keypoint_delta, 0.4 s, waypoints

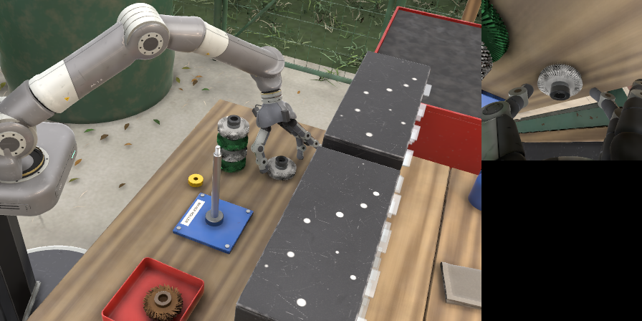R 188 972 1188, 24 89 -38, 85 0 53, 108, tips 0 -67 176, 30 125 157, 0 65 178, -30 119 162. Camera 1012, 4 64 77, 100 -7 0

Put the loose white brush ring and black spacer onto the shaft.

R500516501503500503496500496t500499500i500499501m500500500r500506494
